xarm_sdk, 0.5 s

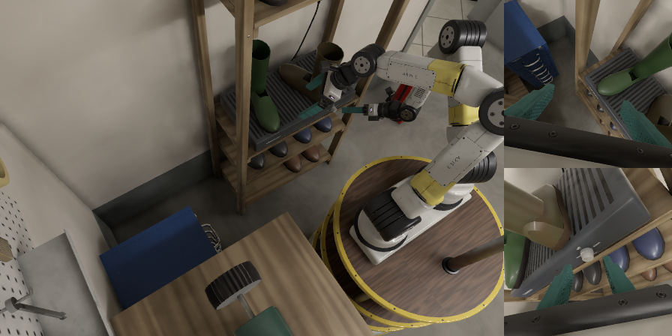R 569 -189 71, 71 42 -56, 0 -80 -60, 50. L 524 135 413, 37 34 -86, 68 -74 0, 110. Camera 10 711 1397, 36 -26 -89, -54 -84 3
right.set_servo_cartesian([568.8, -188.7, 70.7, -133.1, -34.7, -31.2])
right.set_gripper_position(385)
left.set_servo_cartesian([524.0, 135.1, 413.4, -179.7, -30.2, 42.4])
left.set_gripper_position(848)

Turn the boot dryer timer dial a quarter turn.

right.set_servo_cartesian([575.3, -184.5, 64.9, -133.1, -34.7, -31.1])
left.set_servo_cartesian([523.5, 136.7, 413.7, -179.8, -30.2, 42.4])
